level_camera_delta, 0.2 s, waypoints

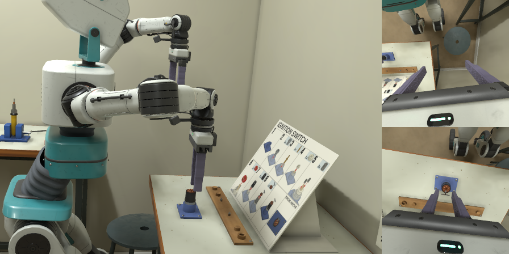R 55 450 1244, 0 100 0, -15 0 99, 42. L -38 244 1674, 0 100 0, -26 0 97, 128. Base. Camera 540, 2 22 98, 100 -8 0

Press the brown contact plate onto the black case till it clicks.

R499500500500500500496 L500500500 B500500500
